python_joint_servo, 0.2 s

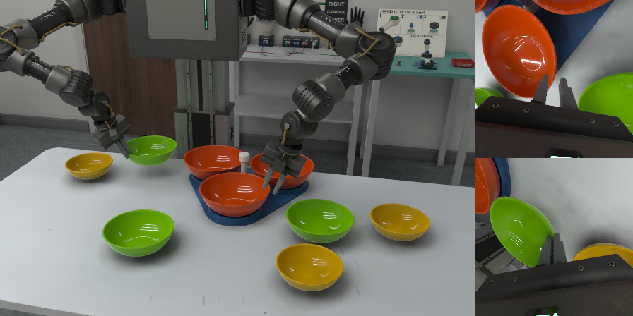R joints 72 36 -123 126 -46 -15 -62, 234 -177 96, -32 28 -90, 69 -58 -43, 2. L joints 57 58 -86 106 -61 -6 120, 395 313 102, -7 -33 -94, 19 92 -34, 22. Torso joints 835. Base. Camera 1576 424 739, -89 -16 -42, -17 99 0
right.servo_j([1.255, 0.634, -2.151, 2.206, -0.795, -0.268, -1.080])
right.gripper.move(0.002)
left.servo_j([0.994, 1.017, -1.492, 1.858, -1.056, -0.099, 2.087])
left.gripper.move(0.022)
torso.move(0.835)
base.move(0.000, 0.000, 0.000)

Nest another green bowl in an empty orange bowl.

right.servo_j([1.334, 0.568, -2.108, 2.321, -0.856, -0.279, -0.868])
right.gripper.move(0.000)
left.servo_j([0.983, 1.119, -1.458, 1.829, -1.031, -0.023, 2.081])
left.gripper.move(0.032)
